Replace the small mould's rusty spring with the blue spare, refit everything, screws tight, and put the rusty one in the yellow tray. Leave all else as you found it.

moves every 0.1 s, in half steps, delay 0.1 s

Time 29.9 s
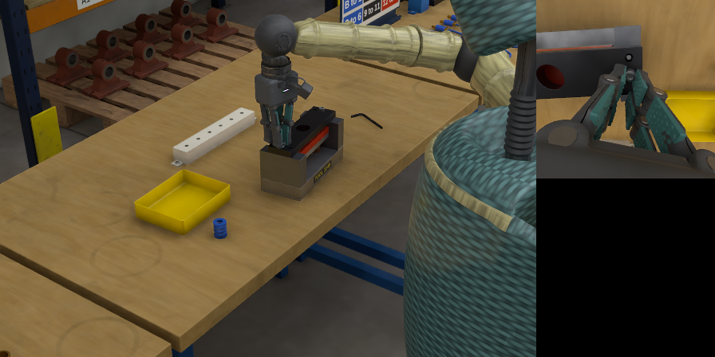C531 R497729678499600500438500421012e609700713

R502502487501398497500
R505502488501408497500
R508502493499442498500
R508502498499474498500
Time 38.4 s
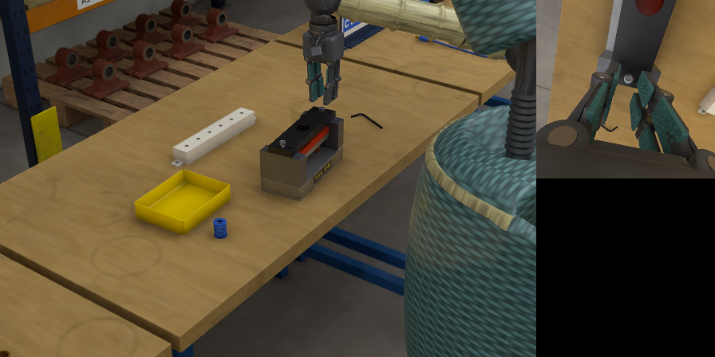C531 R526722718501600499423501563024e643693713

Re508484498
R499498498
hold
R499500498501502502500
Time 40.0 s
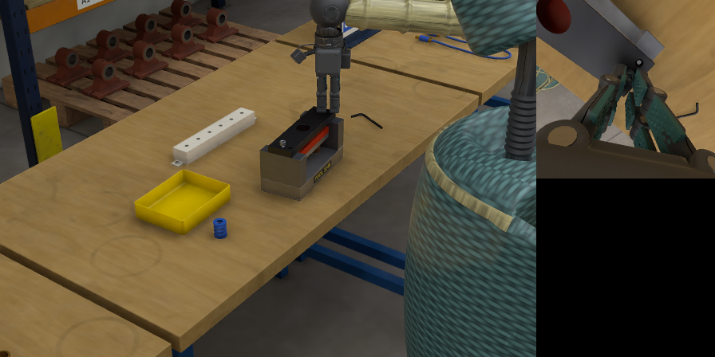C531 R527729716500600500508500600012e647688712

R497500511500408500500
R494500510500404500500e492510502
R493500508500404500500e492512502
R491500508500404500500e494504501
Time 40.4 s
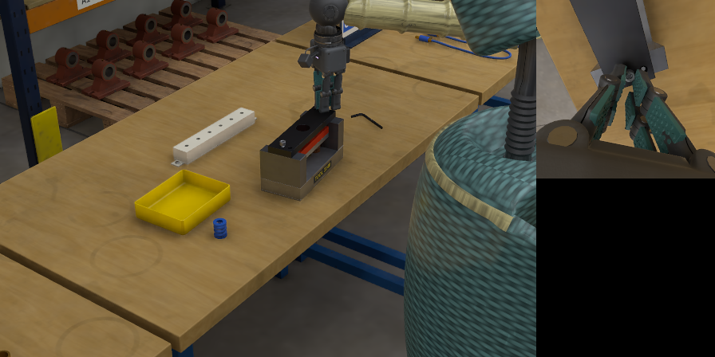C531 R527729719500600500443500582012e645690713

R490500506500402500500e488506502
R489500504500400500500e488506502
R488500502500400500500e489502501
R488500500501400502500e489504501
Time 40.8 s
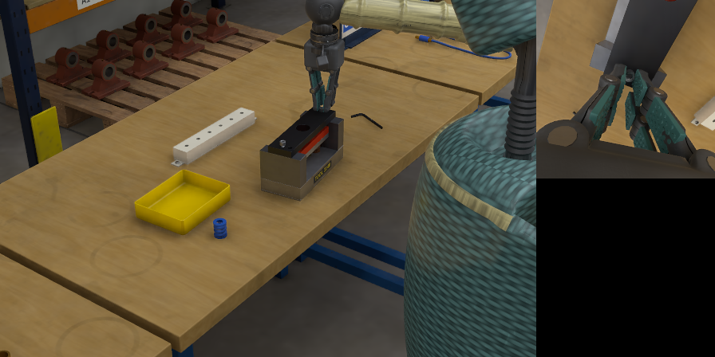C531 R525728720500600500402501521012e643691713

R487500498501398502500e489504501
R488500495500398500500e488508502
R489500492500400500500
R491500491500400500500
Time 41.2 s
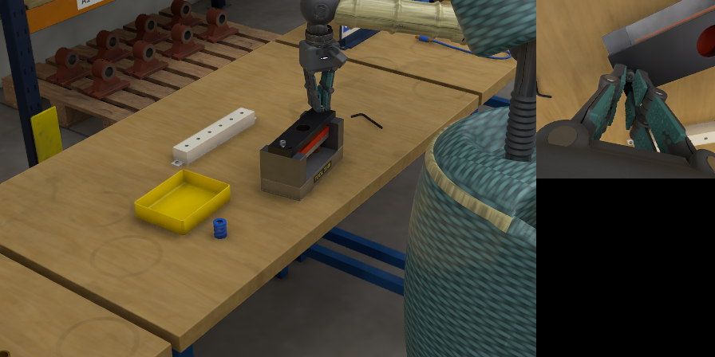C531 R522728720501600500416500446012e640692714

R493500488500398500500e494508501
R495500487500398500500
R498500488498408501500e498512501
R501500493498444501500e500510500
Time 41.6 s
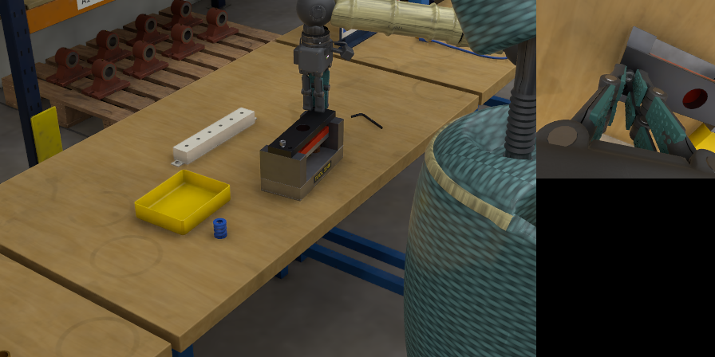C531 R520728717500600500476500403012e638693714

hold
hold
hold
R503502505500544500510
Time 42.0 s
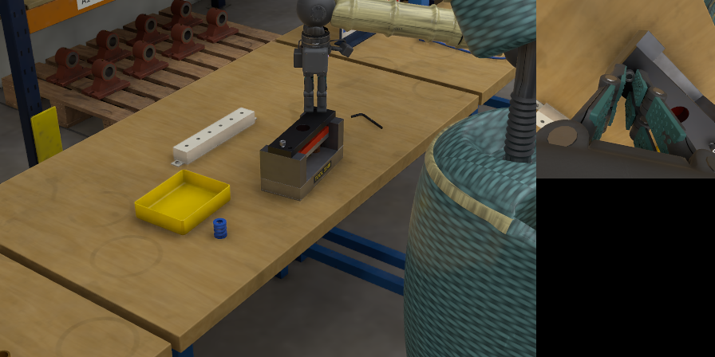C531 R520728717500600500492500400012e638694714

R505502509500588500500e504500500
R506502510499604498500e504500500
R508502509499604498500e504500500
R509500509500604500500e511496499
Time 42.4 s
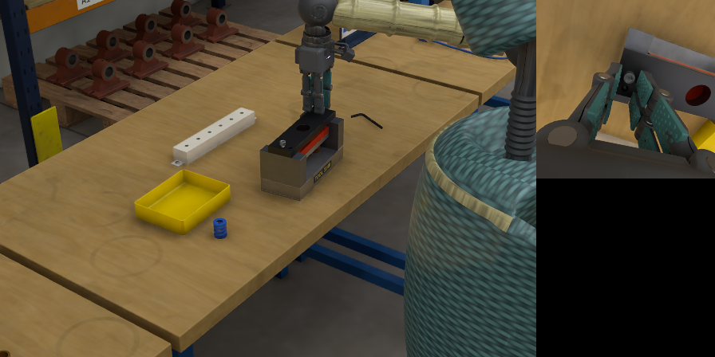C531 R521729719500600500435500424022e640693714

R510500506500604500500e511496499
R511500503500602500500e511498499
R512500500500598500500e511498499
R512500498500598500500e511498499
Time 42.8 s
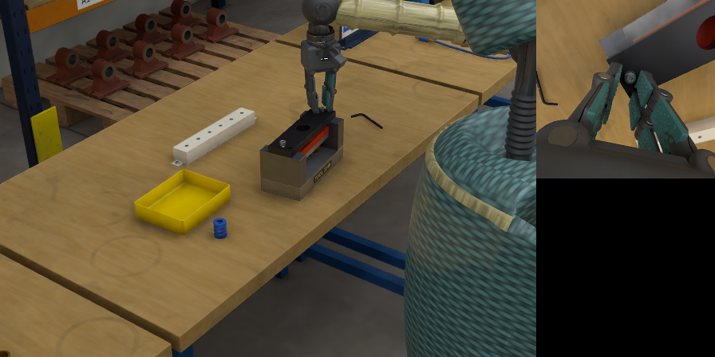C531 R524729720500600500400500491022e642693713

R511500496500600500500
R510500494500598500500
R509500491500598500500
R506500490500598500500e506500499
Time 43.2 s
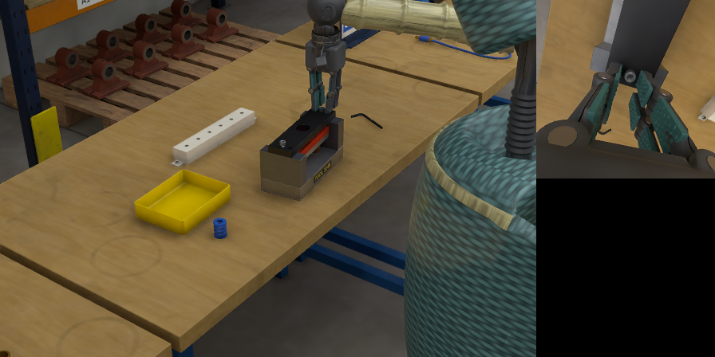C531 R526729719500600500422500562022e645691713

R505500488499598498500e506500499
R505500488499600498500e506496499
R502500487500598500500e506494499
R501500493500552500486e500500500
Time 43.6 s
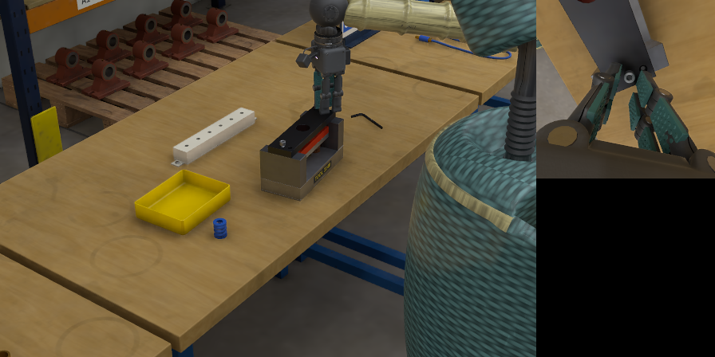C531 R527729717500600500485500599022e646690713

R499500503500474500500
R497500511500420500500
R497498511500404500500e494506501
R494498510500402500500e494506501
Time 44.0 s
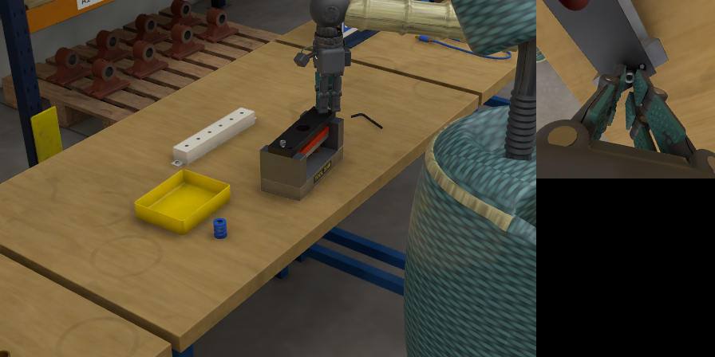C531 R527729718500600500462500592012e646691713

R493498508500402500500e494504501
R491498508501402502500e488508502
R489498504501402502500
R488498502501402502500
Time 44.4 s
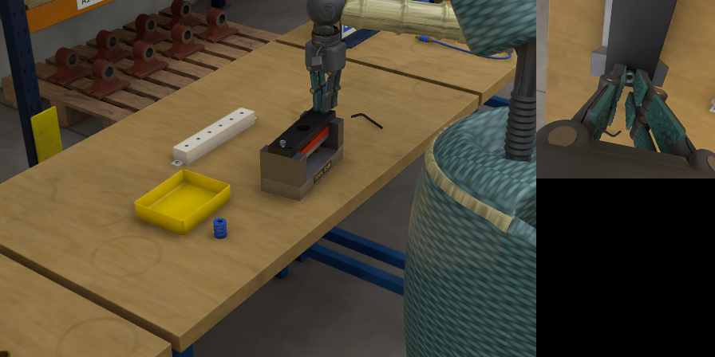C531 R525729720500600499409500542012e643692713

R488500500500402500500
R487500498500400500500e489504501
R488500495501398502500e489508501
R489500492501398502500e489508501
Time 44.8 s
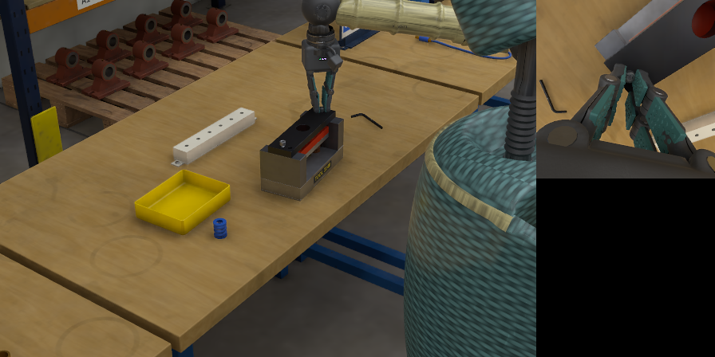C531 R523729720500600500405500468012e641692714

R491500491500398500500e489506501
R491500489500398500500e494504501
R495500487500400500500e498506501
R499500489500418500500e498508501
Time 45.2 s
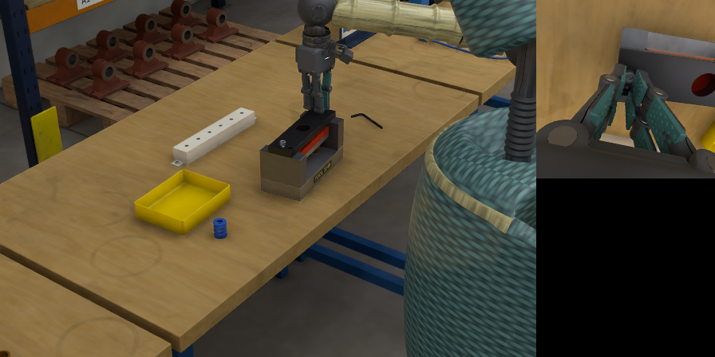C531 R520729718500600500456500410012e639693714

R501500493500446500500e500506500
R502500495500468500500
R501500497500484500500e492540502
hold
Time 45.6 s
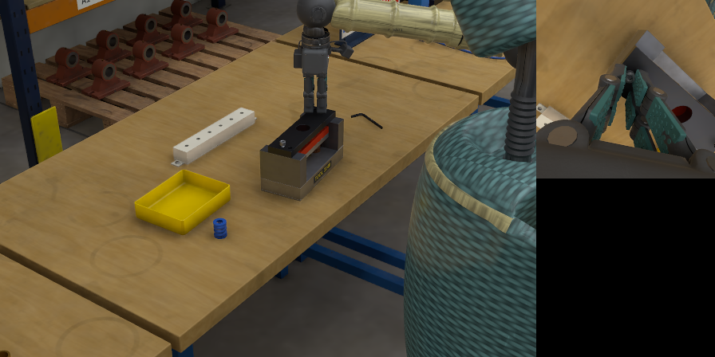C531 R520729717500600500492500400012e638697714

hold
hold
hold
R503500505499546498510
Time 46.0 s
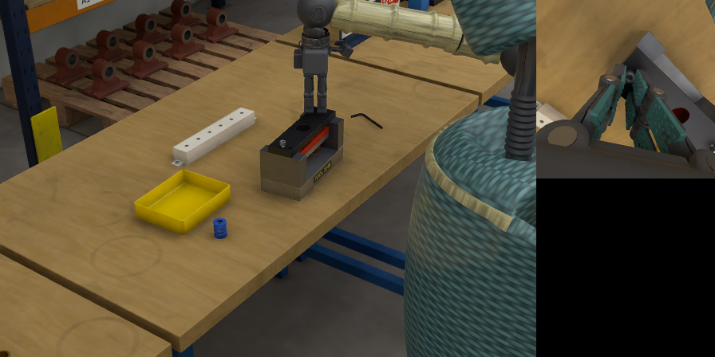C531 R520729717500600500493500400012e637699714

R506500510499590498500e504500500
R506498510500604500500e504504500
R508498509500604500500e509502500
R509498509500604500500e511496499
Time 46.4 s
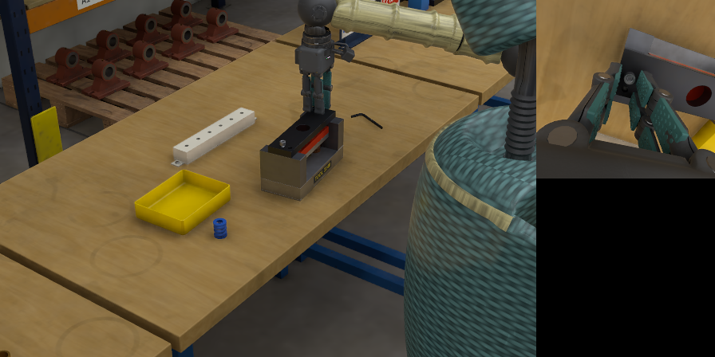C531 R521729719500600500435500424022e639699714

R510500506500604500500e511494499
R511500503500600500500e511496499
R512498500500598500500e511496499
R510498497500598500500e511496499
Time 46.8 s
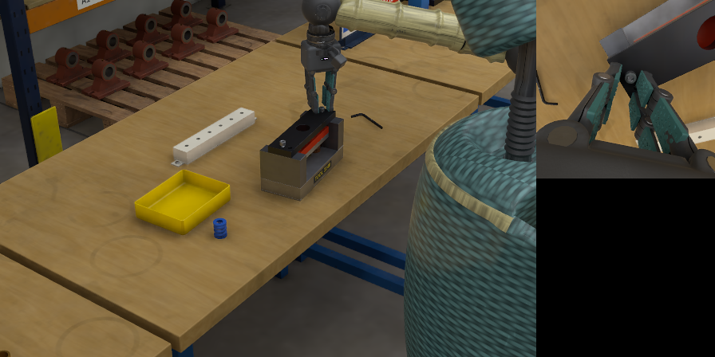C531 R524729720500600500400500491022e641698714

R510498494500600500500e511498499
R510500494500598500500e511498499
R510500494500598500500e511498499
R509500491499600498500e511498499
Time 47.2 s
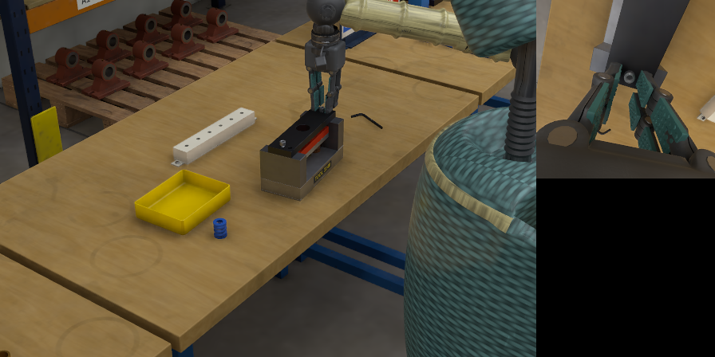C531 R526729719500600500421500562022e644698713

R507498487499600498500e504500500
R504498486500598500500e506498499
R502500487500598500500e506494499
R501500493500554500486
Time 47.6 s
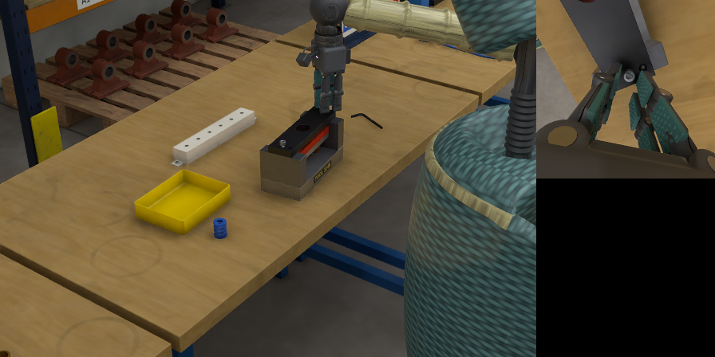C531 R528729717500600500485500599022e645697713

R497500504500474500500
R498502508500420500500e494506501
R497500511500404500500
R494500510500402500500
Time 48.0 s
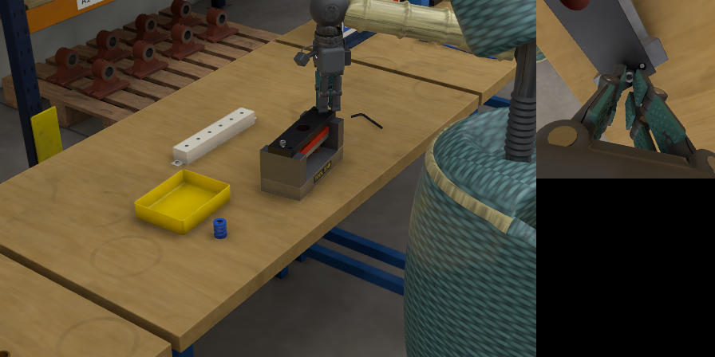C531 R527729718500600500462500592012e644697713

R491500509500402500500e489504501
R490500506500402500500e489506501
R489500504501404502500e489506501
R489500501501402502500e489504501
